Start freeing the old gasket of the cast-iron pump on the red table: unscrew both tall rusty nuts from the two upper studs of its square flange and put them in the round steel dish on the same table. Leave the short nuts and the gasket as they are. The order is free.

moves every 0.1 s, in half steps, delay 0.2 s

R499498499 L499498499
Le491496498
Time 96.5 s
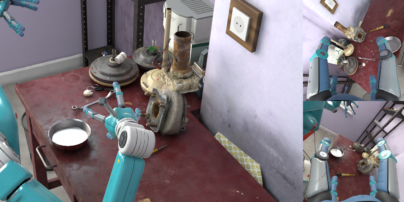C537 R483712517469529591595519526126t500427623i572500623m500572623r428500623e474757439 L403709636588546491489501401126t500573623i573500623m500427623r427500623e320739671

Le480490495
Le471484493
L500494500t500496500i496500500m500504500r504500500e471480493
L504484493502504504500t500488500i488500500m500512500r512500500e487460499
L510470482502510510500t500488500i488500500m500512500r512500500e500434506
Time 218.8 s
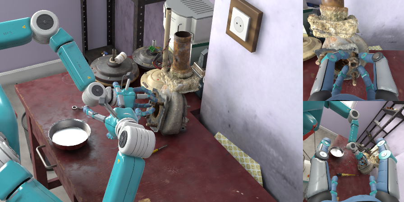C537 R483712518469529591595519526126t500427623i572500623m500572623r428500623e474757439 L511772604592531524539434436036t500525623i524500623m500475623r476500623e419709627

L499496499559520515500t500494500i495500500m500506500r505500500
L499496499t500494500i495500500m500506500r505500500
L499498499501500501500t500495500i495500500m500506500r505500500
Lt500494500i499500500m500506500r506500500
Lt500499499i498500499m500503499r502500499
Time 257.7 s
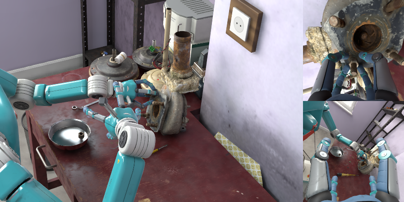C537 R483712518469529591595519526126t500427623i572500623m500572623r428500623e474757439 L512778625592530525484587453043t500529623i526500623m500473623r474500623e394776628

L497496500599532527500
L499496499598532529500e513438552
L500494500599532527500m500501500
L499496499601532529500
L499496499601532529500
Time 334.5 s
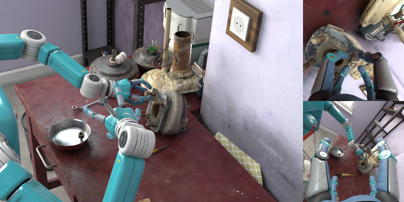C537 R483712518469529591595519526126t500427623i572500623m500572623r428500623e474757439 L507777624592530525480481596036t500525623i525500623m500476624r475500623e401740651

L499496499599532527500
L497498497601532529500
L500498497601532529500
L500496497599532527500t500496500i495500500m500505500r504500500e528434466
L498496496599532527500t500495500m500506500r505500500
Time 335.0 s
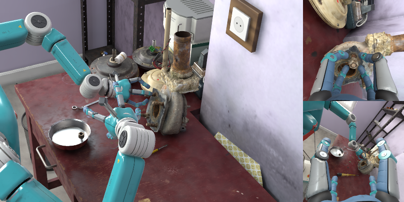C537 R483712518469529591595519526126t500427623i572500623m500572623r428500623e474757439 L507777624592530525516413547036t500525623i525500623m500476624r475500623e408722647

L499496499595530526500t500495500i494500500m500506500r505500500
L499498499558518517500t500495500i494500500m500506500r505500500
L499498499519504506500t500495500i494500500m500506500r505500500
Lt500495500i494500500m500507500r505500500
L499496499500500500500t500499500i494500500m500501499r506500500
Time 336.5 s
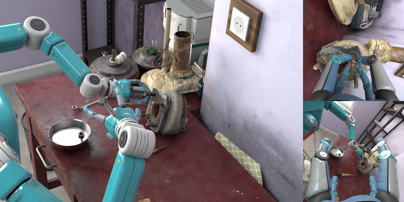C537 R483712518469529591595519526126t500427623i572500623m500572623r428500623e474757439 L507777624592531525485468594017t500515623i515500624m500485624r486500623e403734651

L497498500401468473500
L497498500399466471500e478572488
L499496499401468473500
L499496499401468473500
L499496499401466470500e481570470
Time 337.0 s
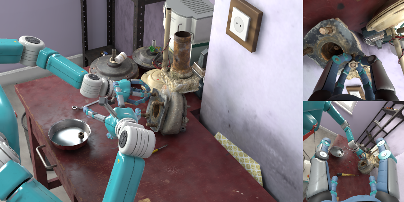C537 R483712518469529591595519526126t500427623i572500623m500572623r428500623e474757439 L507776624592531525461561569017t500515623i515500624m500485624r486500623e397753649

L499496499399466471500
L499496499399468471500
L499496499399468471500
L499496499399468471500
L499496499401466473500e492552434
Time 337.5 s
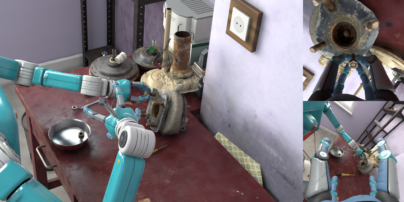C537 R483712518469529591595519526126t500427623i572500623m500572623r428500623e474757439 L507776624592531525472595485017t500515623i515500624m500485624r486500623e392772637

L499496499401466473500
L500496497402466471500
L500496497401466470500t500491495i485500492m501514493r513500493e499532418
L500496497399468471500t500497499i495500498m500505498r505500498
L500496497414472476500t500501500i501500500m500499500r499500500
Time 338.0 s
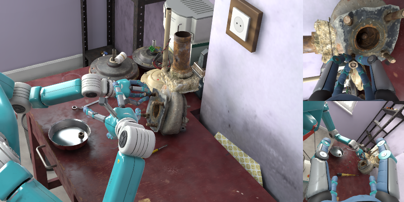C537 R483712518469529591595519526126t500427623i572500623m500572623r428500623e474757439 L507776624592531525511542410017t500515623i515500624m500485624r486500623e391784617

L499496499487496496500t500502500i502500500m500498500r498500500
L499496499563520517500t500503500i503500500m500497500r497500500
L500496500596532525500t500504500i504500500m500497500r496500500e496480585
L500498500599534527500t500509500i508500500m500491499r492500500
L499498501601532529500t500506500m500493499e500460586
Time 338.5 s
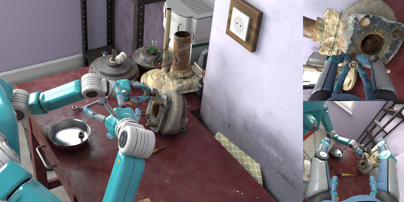C537 R483712518469529591595519526126t500427623i572500623m500572623r428500623e474757439 L507776624592530525508547412025t500519624i519500624m500481625r482500624e391784618

L497498500601532529500i504500499m500495499
L497496500601534529500m500499499
L499496499599534527500
L500496500599532527500e513436560
L500496500599532527500
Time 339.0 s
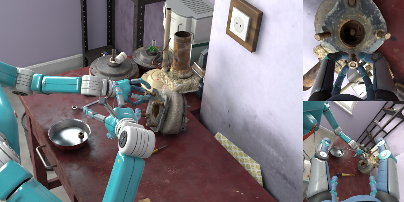C537 R483712518469529591595519526126t500427623i572500623m500572623r428500623e474757439 L507776624592530525471595492036t500525624i524500623m500475623r475500624e392771638

L499496501599532527500
L497496500601534529500
L499496499598532529500e520424529
L499496499599532527500
L499496499601532529500
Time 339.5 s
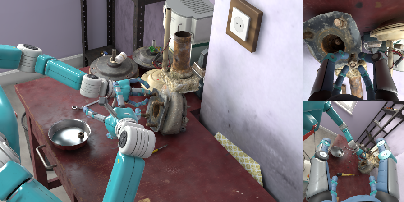C537 R483712518469529591595519526126t500427623i572500623m500572623r428500623e474757439 L507776624592530525464540585036t500525624i525500623m500476623r475500624e397752650

L499498499601532529500e524428506
L500496497601532529500
L499496499599532527500
L499496499599532527500e525430487
L499498499601532529500
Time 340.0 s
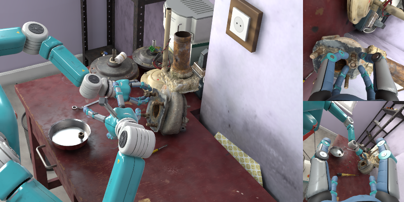C537 R483712518469529591595519526126t500427623i572500623m500572623r428500623e474757439 L506777624592530525491453588036t500525624i525500623m500476623r475500624e403733651

L500498497601532529500
L500498497599532527500t500495499i496500500m500503500r505500499e527436467
L500498497601532529500t500494499i495500500m500504500r506500499
L499496499593530525500t500494500i495500500m500504500r506500500
L499496499558518517500t500496500i495500500m500504500r505500500
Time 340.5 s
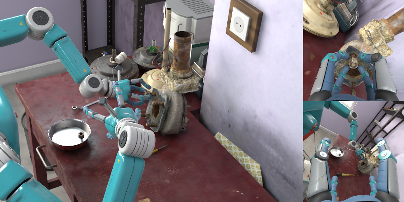C537 R483712518469529591595519526126t500427623i572500623m500572623r428500623e474757439 L507777624592530525531405499029t500520623i521500623m500478623r479500623e411714643

L497498497519506506500t500496500i495500500m500504500r505500500
Lt500495500i495500500m500504500r505500500
L497498500i499500500m500504500r505500500
Lt500495500m500505500r500500499
L500498500480492495500t500501500m500505500r500500499
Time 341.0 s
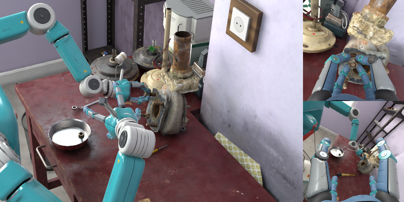C537 R483712518469529591595519526126t500427623i572500623m500572623r428500623e474757439 L506777624592530525535408482019t500515623i518500624m500483623r484500624e412710640

L500498500441480485500t500496498i492500497m500505498r508500497e488528522
L499496501409470475500t500492495i486500493m500510494r514500494
L499496501399468471500t500490495i486500494m500511494r514500494
L497496500399468471500t500490495m500511494
L497496500399468471500t500489495i486500493m500513493r515500493
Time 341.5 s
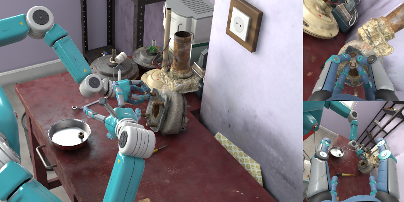C537 R483712518469529591595519526126t500427623i572500623m500572623r428500623e474757439 L507777624592531525518411542017t500515623i516500623m500485623r485500623e408720646

L497496500399468471500t500488494i484500492m500514492r516500492e475564518
L496496502401468473500i483500491m500515492r517500491
L499496501401468473500
L497496500399466471500
L496496502399466471500t500490495i486501493m500513493r514500493e478570494
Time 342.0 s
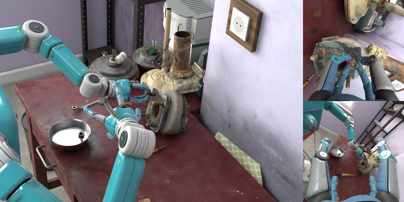C537 R483712517469529591595519526126t500427623i572500623m500572623r428500623e474757439 L507776624592531525475495597016t500514623i516500623m500485623r486500623e401739651

L497496500402468471500t500489494i484501492m500514492r516501492
L497496500399468471500t500488494m500515492r517501491
L497496500399468471500i483501492
L497496500401466470500i483501492r516501491e481568467
L497496500402466471500
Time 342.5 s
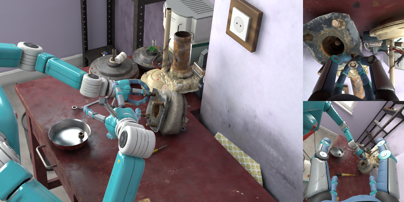C537 R483712518469529591595519526126t500427623i572500623m500572623r428500623e474757439 L507776624592531525460574554016t500514623i516500623m500485623r486500623e395759647

L497496500399468471500
L497496500399468471500
L497496500399466471500
L499496499399466471500e492552431
L499496499402466471500
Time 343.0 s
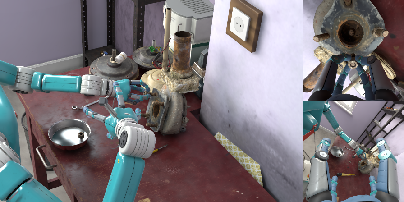C537 R483712517469529591595519526126t500427623i572500623m500572623r428500623e474757439 L507776624592531525485584448016t500514623i516500623m500485623r486500623e391776632

L499496499402466471500
L499496499401466473500t500493497i490501496m500509496r509501496e500528416
L499496499401468473500t500499500i499500500m500501500r501500500
L499496499438480482500t500501500i501500500m500499500r499500500
L499496499519504503500t500502500i503500500m500497500r498500500
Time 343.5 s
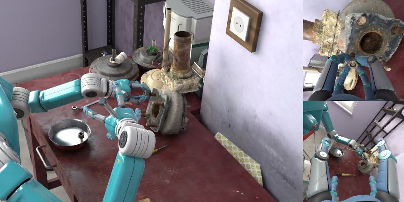C537 R483712517469529591595519526126t500427623i572500623m500572623r428500623e474757439 L506776624592531524523509403019t500516624i518500624m500484623r485500623e391785611

L501494499579526520500t500503499i503500499m500496499r496500499e498486568
L500492497599534527500t500507499i506500499m500493500r492500500
L500494497601534529500t500509499i507500499r492500500
L500496497602534527500t500506500i504500500m500495501e504458582
L499496499600534526500t500502500
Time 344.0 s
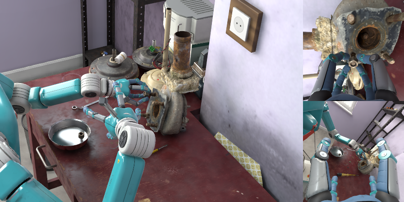C537 R483712518469529591595519526126t500427623i572500623m500572623r428500623e474757439 L506776624592531525497569428032t500523623i523500623m500478623r479500623e390781625

L499496499599532527500
L500496497598532529500t500499500r499500500e512438562
L499496499598532529500
L499496501601532529500
L499496499601534529500e519428541
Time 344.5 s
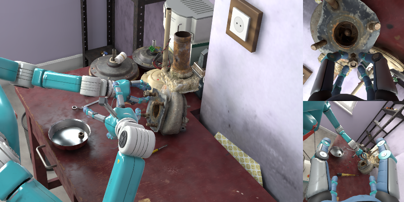C537 R483712518469529591595519526126t500427623i572500623m500572623r428500623e474757439 L506776624592530525463588529036t500525623i525500623m500476623r475500623e393766643

L499496499601534529500
L500498500599532527500
L499496499599532527500e523426516
L499496499598532529500
L499496499601532529500
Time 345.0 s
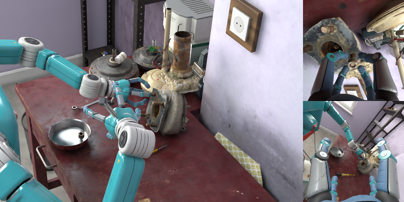C537 R483712518469529591595519526126t500427623i572500623m500572623r428500623e474757439 L506776624592530525468523592036t500525623i525500623m500476623r475500623e398746651

L499498499601532529500e525428496
L499496499601532529500
L500496497601532529500
L498500496601532529500e526432477
L499498499599532527500
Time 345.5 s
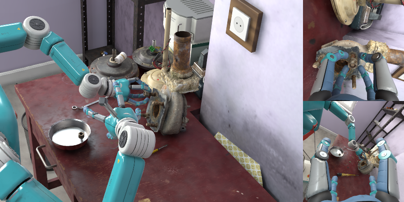C537 R483712518469529591595519526126t500427623i572500623m500572623r428500623e474757439 L506777624592530525503431572036t500525623i525500623m500476623r475500623e405727650

L500496497599532527500t500495500i495500500m500505500r505500500
L500498497601532529500e529438456
L499496499579524523500t500495500i494500500m500506500r505500500
L499496499540512512500t500495500i494500500m500506500r505500500
Lt500495500i494500500m500506500r505500500
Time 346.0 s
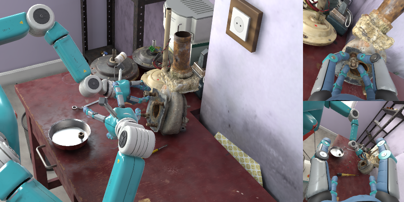C537 R483712517469529591595519526126t500427623i572500623m500572623r428500623e474757439 L506777624592530525534407486027t500520623i521500623m500480623r480500623e412711640

L497498500500500500500t500495500i494500500m500501500r505500500
Lt500500499i494500500m500500499r505500500
L499498499481494494500t500500499i499500499r506500500
L499498501440482483500t500495498i493500497m500509497r505500498
L499498501409472475500t500490496i487500493m500514494r511500494
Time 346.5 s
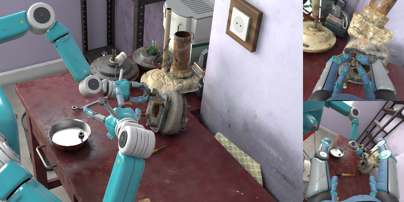C537 R483712517469529591595519526126t500427623i572500623m500572623r428500623e474757439 L506777624592530525534407488022t500517623i516500625m500482623r485500624e412711640

L499496501401468473500t500488495i483500491m500516493r514500492e475560537
L499496501401468473500t500488495i482500491m500516492r516500491
L497496503399468471500t500488494i482500490m500517491r517500490
L496498502399468471500t500492496i487500493m500512494r512500493e474566520
L497498503401468473500t500491495i486500492m500514493r513500492
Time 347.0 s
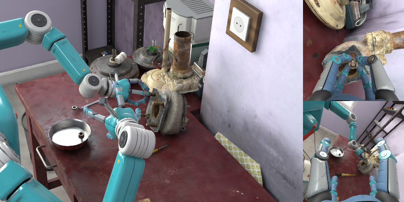C537 R483712518469529591595519526126t500427623i572500623m500572623r428500623e474757439 L506777624592531525498440580017t500515623i515500623m500484623r485500623e405728650

L499498501401466473500t500490495i484500491m500516492r515500491
L497498500399466471500t500489494i483500490m500518491r517500490
L496498502399468471500t500489495r517500491e476570497
L497498500402468471500
L497498500402468471500
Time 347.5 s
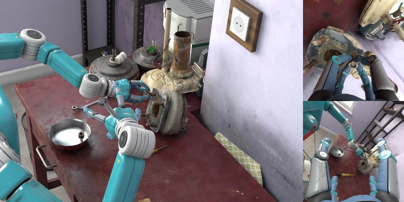C537 R483712517469529591595519526126t500427623i572500623m500572623r428500623e474757439 L506776624592531525465534587017t500514623i515500623m500484623r485500623e398747651

L497498500399468471500
L497498500401468473500e481568467
L497498500399466471500
L497498500399466471500
L497498500399466471500e486562444
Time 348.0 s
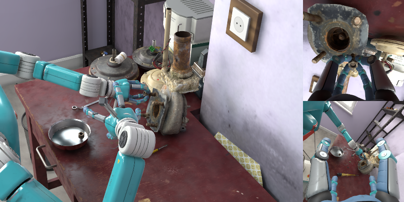C537 R483712517469529591595519526126t500427623i572500623m500572623r428500623e474757439 L506776624592531525467594507017t500514623i515500623m500484623r486500623e393766643

L497498500401468473500
L499496499399468471500
L499496499401466473500
L499496499399466471500e497538419
L499498499402466471500t500494497i490500496m500510496r509500496
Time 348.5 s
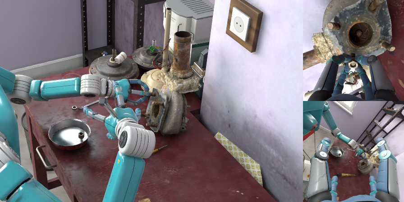C537 R483712517469529591595519526126t500427623i572500623m500572623r428500623e474757439 L506776624592531525502560420017t500515623i515500623m500485623r486500623e390782624

L499496499401466473500t500499500i499500500m500501500r501500500
L499498499438480482500t500501500i501500500m500499500r499500500
L499496499519506503500t500502500i502500500m500497500r498500500e498498520
L500494500580526521500t500503499i503500499m500496499r496500499
L501494499599532527500t500506499i506500499m500493500r493500500
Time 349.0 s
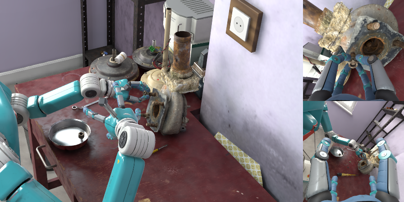C537 R483712517469529591595519526126t500427623i572500623m500572623r428500623e474757439 L506776624592530525521518404022t500518624i518500624m500483623r485500623e390786611

L500494494602534527500t500507499i507500499m500493500r492500500e502464585
L500494494603536529500
L500494497601534529500t500502500i502500500
L499496499601532529500
L499496499601534529500e513438566
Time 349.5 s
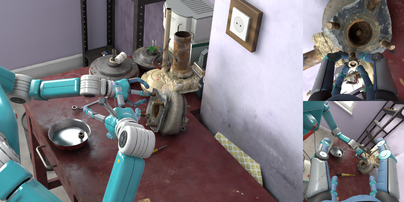C537 R483712518469529591595519526126t500427623i572500623m500572623r428500623e474757439 L506776624592530525482590460037t500525623i525500623m500476623r476500623e391776633

L500496500601534529500
L500496500601532529500
L499496499599532527500e519428539
L499496499598532529500
L499496499601532529500
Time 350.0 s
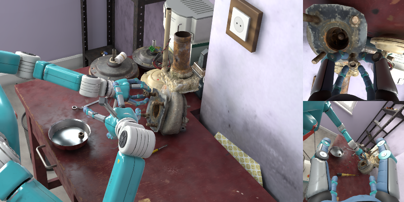C537 R483712517469529591595519526126t500427623i572500623m500572623r428500623e474757439 L506776624592530525461565565037t500525623i525500623m500475623r476500623e395758648

L499498499599532527500e522426517
L499496499598532529500
L499496499599532530500
L500498497601532529500
L500496497599532527500e525430490
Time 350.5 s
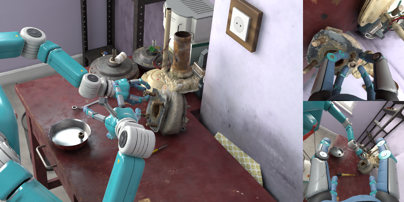C537 R483712518469529591595519526126t500427623i572500623m500572623r428500623e474757439 L506776624592531525479483596037t500525623i525500623m500475623r476500623e401738652

L499496499601532529500
L497498497601532529500
L498498496601532529500e527434470
L500498497599532527500t500495500i495500500m500505500r505500500
L500496497601532529500
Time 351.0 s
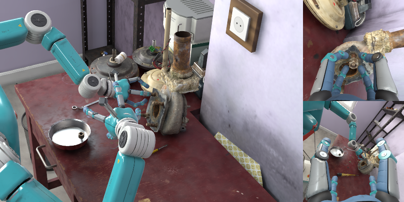C537 R483712518469529591595519526126t500427623i572500623m500572623r428500623e474757439 L506777624592530525519410540037t500525623i525500623m500475623r476500623e408720647

L499498499579526523500t500495500i495500500m500505500e523452462
L499496499540512512500t500495500i495500500m500505500r505500500
L497498500510502504500t500495500i495500500m500505500r505500500
Lt500495500i495500500m500505500r505500500
Lt500495500i494500500m500505500r503500500
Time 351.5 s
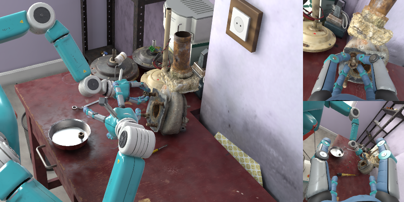C537 R483712518469529591595519526126t500427623i572500623m500572623r428500623e474757439 L506777624592531525536408481020t500516623i518500624m500483623r482500623e412709639

L499498499480494495500t500500499i499500500m500505500r500500499
L499498499440482483500t500496498i493500497m500506497r507500497
L500498500409472475500t500492496i487500493m500511494r513500494
L500496500401468473500t500491496i486500493m500511494
L497496500399466471500t500491495i487500493m500511493r512500494e475562531
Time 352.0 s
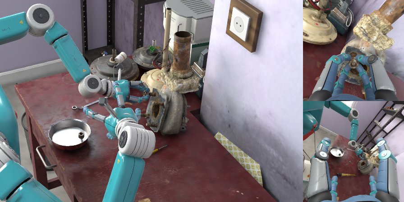C537 R483712518469529591595519526126t500427623i572500623m500572623r428500623e474757439 L506777624592531525526406523017t500516623i516500624m500485623r484500623e409716645

L497496500399468471500
L497496500399468471500t500491495i486500493m500513493r513500494
L497496500399466471500t500490495i485500492m500514493r514500493
L497496500399468471500t500489495i483500491m500516492r516500492e475568507
L497496500399468471500
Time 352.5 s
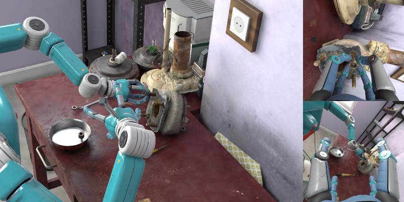C537 R483712518469529591595519526126t500427623i572500623m500572623r428500623e474757439 L506776624592531525486466593016t500515623i515500623m500485623r485500623e402735651

L497496500401468473500
L497496500399468471500e478572488
L497496500399466471500
L497496500399466471500
L497498500401468473500
